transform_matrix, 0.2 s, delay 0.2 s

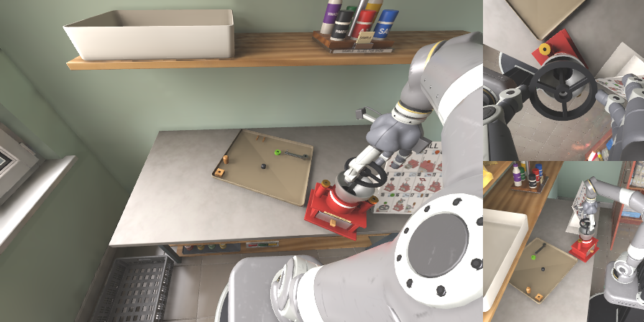R 335 -228 1114, 0 -3 -100, 42 -91 3, 105, tips 0 -65 176, 30 100 175, 0 63 178, -30 95 176. Base. Camera 20 153 1504, 68 -3 -73, -4 -100 0
matrix: 0.907 0.420 0.000 0.335 0.420 -0.907 -0.030 -0.228 -0.013 0.027 -1.000 1.114; gripper: 0.105; thumb: 0.000 -0.065 0.176; index: 0.030 0.100 0.175; middle: 0.000 0.063 0.178; ring: -0.030 0.095 0.176
base: 0.000 0.000 0.000

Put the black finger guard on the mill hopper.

matrix: 0.907 0.420 0.000 0.335 0.420 -0.907 -0.030 -0.228 -0.012 0.027 -1.000 1.104; gripper: 0.089; thumb: 0.000 -0.052 0.176; index: 0.030 0.099 0.175; middle: 0.000 0.043 0.177
